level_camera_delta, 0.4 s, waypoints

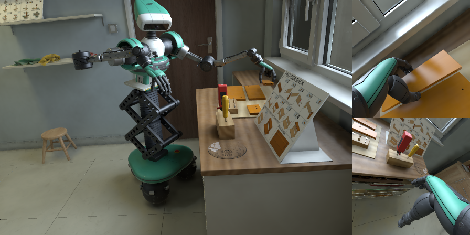R -112 344 1300, 0 100 0, 80 0 -60, 96, tips 15 -12 123, 21 106 124, 4 106 125, -13 107 122, -28 104 102. L 569 457 1724, -7 98 -16, -98 -4 21, 54, tips 15 -11 124, 24 -80 126, 6 -80 125, -10 -40 59, -21 -40 54. Base. Camera 1291, -3 36 93, 100 9 0

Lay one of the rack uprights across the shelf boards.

R500500500500500500500 L414440465449516524486t502469494i499516498m500515496r500499498l500499499
